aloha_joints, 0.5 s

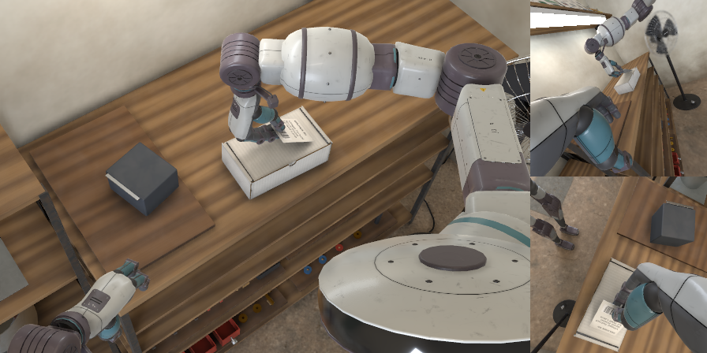R joints 84 53 -78 99 74 -97 -26, 620 -351 996, -23 -69 -69, 22 65 -73, 0, tips 21 48 152, 30 65 154, 6 64 154. L joints 97 73 -108 130 83 -22 -13, 492 154 1002, 12 -23 -97, -41 88 -26, 76, tips 21 -10 153, 30 -106 155, 6 -106 155. Torso joints 540. Base. Camera 26 310 2158, 37 -40 -84, -68 -74 5
[1.697, 1.281, -1.882, 2.273, 1.454, -0.377, -0.235, 0.64, 0.021, -0.010, 0.153, 0.030, -0.106, 0.155, 0.006, -0.106, 0.155, 1.463, 0.918, -1.358, 1.729, 1.285, -1.692, -0.459, 0.00, 0.021, 0.048, 0.152, 0.030, 0.065, 0.154, 0.006, 0.064, 0.154, 0.540, 0.000, 0.000, 0.000]

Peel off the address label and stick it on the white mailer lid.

[1.701, 1.283, -1.880, 2.275, 1.456, -0.379, -0.236, 0.63, 0.021, -0.010, 0.153, 0.030, -0.106, 0.155, 0.006, -0.106, 0.155, 1.308, 1.088, -1.210, 1.767, 1.534, -1.259, -0.652, 0.00, 0.021, 0.055, 0.150, 0.030, 0.061, 0.152, 0.006, 0.061, 0.152, 0.539, 0.000, 0.000, 0.000]
